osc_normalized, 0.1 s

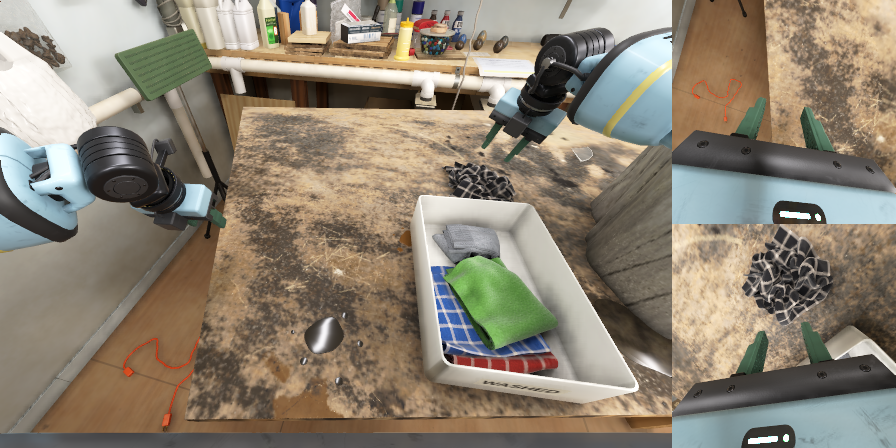R 712 -378 170, 30 -3 -95, -66 -72 -19, 47. L 539 262 111, 41 -4 -91, -8 -100 0, 50. Base. Head 0 47. Camera 184 0 482, 68 0 -73, 0 -100 0

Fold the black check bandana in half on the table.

[0.004, 0.002, -0.010, 0.022, -0.003, -0.102, 0.14, 0.000, 0.000, 0.000, 0.000, 0.000, 0.000, 0.09, 0.000, 0.000, 0.000, 0.000, 0.000]
